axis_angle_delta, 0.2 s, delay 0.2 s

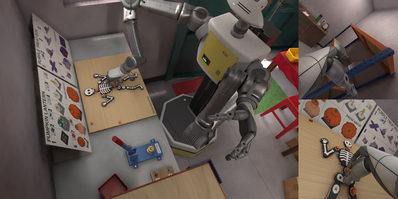R 608 -272 32, 4 -2 -100, 90 -44 4, 3, tips 17 37 122, 19 63 123, 7 49 68, -12 47 60. L 555 378 575, 99 -14 -3, -14 -99 8, 104, tips 9 10 133, 25 -112 135, 7 -113 135, -11 -113 131. Base. Camera 899 434 1108, -34 -40 -85, -85 51 11

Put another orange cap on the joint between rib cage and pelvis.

right position: 0.0 0.0 0.0; gripper: 0.4; thumb: 0.0 -0.1 0.0; index: 0.0 0.1 0.0; middle: 0.0 0.0 0.0; ring: 0.0 0.0 0.0
left position: 0.0 0.0 0.0; rotation: -0.46 -0.89 0.01 0.1
